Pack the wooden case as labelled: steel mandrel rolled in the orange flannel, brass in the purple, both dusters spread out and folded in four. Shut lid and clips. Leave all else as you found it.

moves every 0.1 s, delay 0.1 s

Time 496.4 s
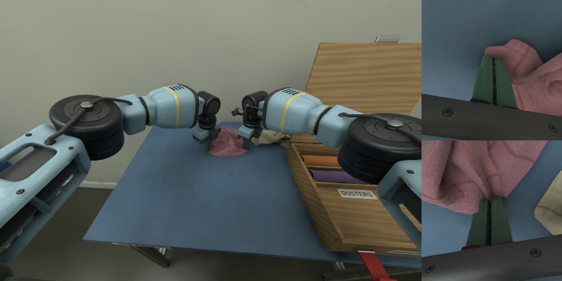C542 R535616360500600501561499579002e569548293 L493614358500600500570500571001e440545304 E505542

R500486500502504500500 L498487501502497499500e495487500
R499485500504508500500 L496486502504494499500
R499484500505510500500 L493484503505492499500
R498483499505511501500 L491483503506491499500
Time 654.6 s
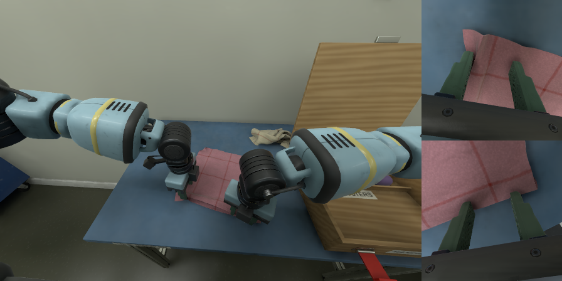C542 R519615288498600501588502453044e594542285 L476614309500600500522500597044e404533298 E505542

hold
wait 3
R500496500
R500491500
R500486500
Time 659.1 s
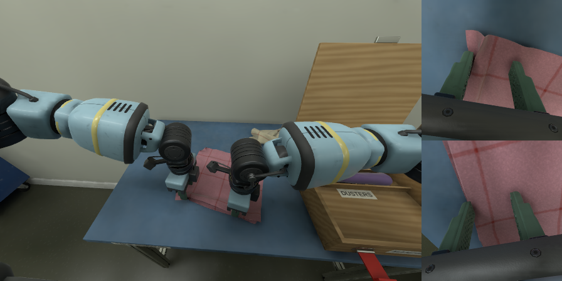C542 R516615296500600501531500595044e590544287 L476614309500600500522500598044e405533298 E505542

R500506502e500501500 L500506501
R501505501500500500507 L500504501500500500505
R501505499 L500503499
R500505496500500499507 L499502498500500500505
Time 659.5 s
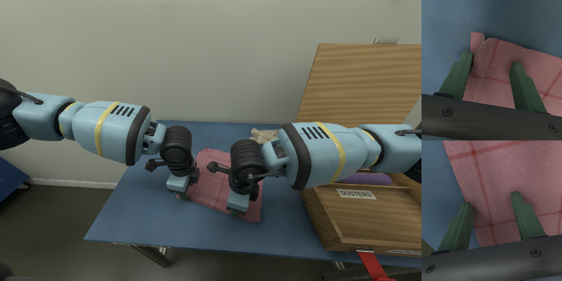C542 R516616297500600501531500595051e589544287 L476616310500600501521499598049e405534299 E505542

R499505495 L499502498
R499505495500500500507 L499502497500500500505
R500505495 L499502497
R500505495500500499506 L499502497500500500504
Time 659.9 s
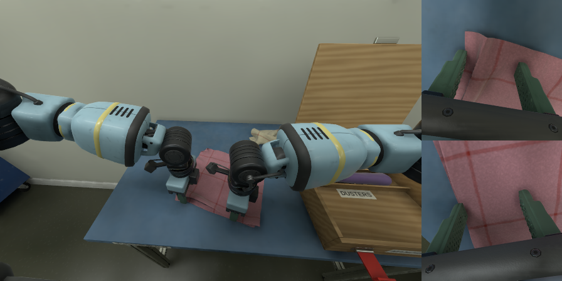C542 R515616296500600500531500595064e589544287 L476616309500600501522499598059e405534299 E505542

R500505496 L499502497
R499505496 L499502498
L499502498
L499502499
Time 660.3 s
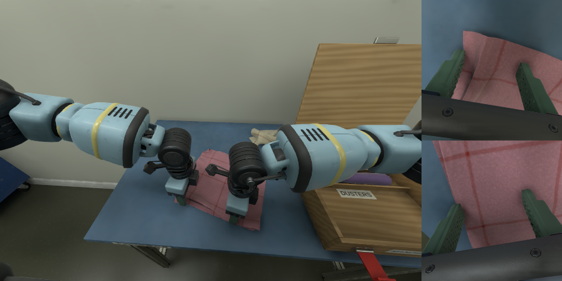C542 R515616294500600500531500595069e589544287 L476616308500600501522499598062e405534298 E505542

hold
hold
R501502499 L499499500
R501498499501500500497 L499496500500500500497
R500492499 L500489500
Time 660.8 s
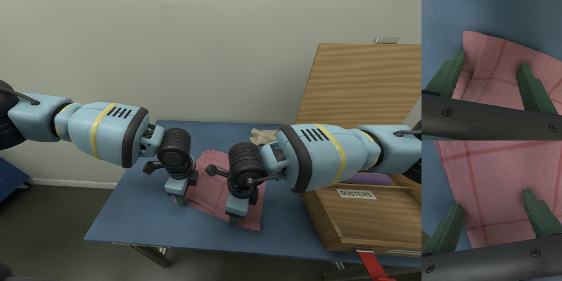C542 R515616294500600500531500595068e589544287 L476615308500600501522499598060e404533298 E505542

R500485500500500500491 L501484501500500500493
R501482505 L502482505500500500495
R503481511500500500490 L503481511500500500495e502489498
R505480518 L504481518e506489499
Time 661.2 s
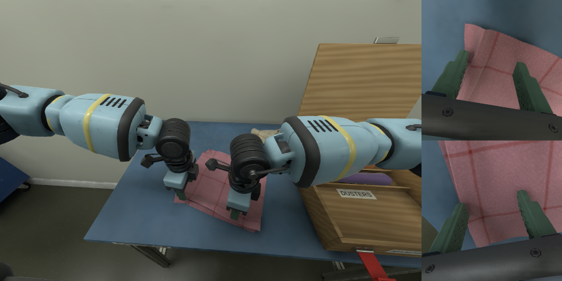C542 R515610295500600500531500595052e590542287 L476609309500600501522499598053e404531297 E505542

R506481522500500500496 L506481522500500500497
R505485520 L505485521
R503490515 L504490515
R502495508 L501496507
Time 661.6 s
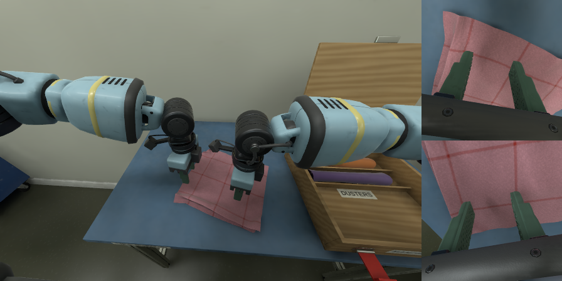C542 R517602304500600500531500595045e591538285 L478601318500600500522499598045e406527297 E505542

L501499502
hold
L500500500
L500500501500500500497
L502500503500497500497
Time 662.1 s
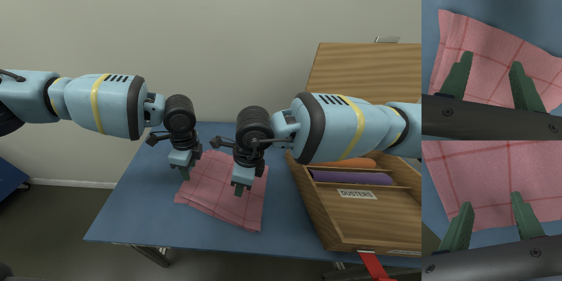C542 R518601305500600500531500595045e591537285 L479601319500600501522499598045e407527297 E505542

L506500507500494500495
L509501511500491500500
L511502515500488500493
L513502518500486500500
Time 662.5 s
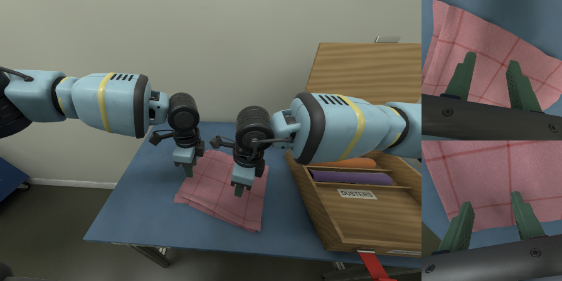C542 R518601305500600500531500595045e591537285 L481601321500600501514499599038e409528298 E505542

L514503520500485500494e520501505
L515504520500484500500
L515504521500484500495
L514505522501484500500
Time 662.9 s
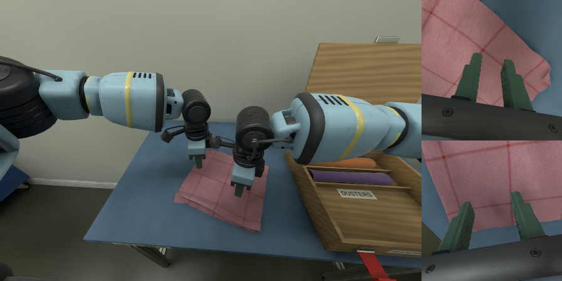C542 R518601305500600500531500595045e591537286 L487602330500600500491500600025e418529301 E505542

L514506523502484501496
L514509525503484501500
L515512527504484501496e529508503
L513514525504485502500
